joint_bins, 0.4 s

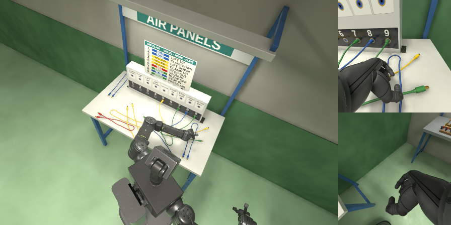R joints 75 106 -73 128 89 -61 86, 389 -375 1052, 10 61 -78, 64 -64 -42, 14, tips 14 21 90, 14 58 92, 5 37 62, -8 34 56, -18 33 50. L joints 54 42 -76 95 19 -68 133, 607 195 854, 41 -38 -83, -56 -82 10, 14, tips 14 -21 91, 14 -58 91, 5 -37 63, -8 -33 55, -17 -33 50. Torso joints 744. Base. Camera -123 -183 2212, 41 41 -81, 80 -60 10

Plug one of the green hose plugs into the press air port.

128 128 129 128 129 127 128 44 128 128 128 128 128 128 128 128 128 128 128 128 128 128 128 128 115 120 113 111 143 121 44 128 128 128 128 128 128 128 128 128 128 128 128 128 128 128 127 128 128 128
